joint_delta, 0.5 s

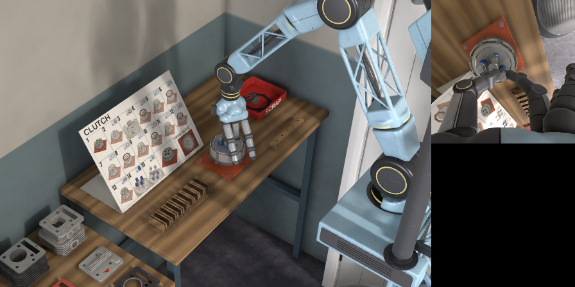R joints -1 24 4 116 -2 40 -144, 632 48 113, 0 1 -100, -87 50 0, 10, tips 0 -18 176, 30 124 157, 0 15 178, -30 124 158. Torso joints 487. Base. Camera -359 1367 1486, 48 -60 -65, -78 -63 1

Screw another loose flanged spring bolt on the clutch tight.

R399500379502578499919490t500507498i500486511m500489496r500486511 B500500500
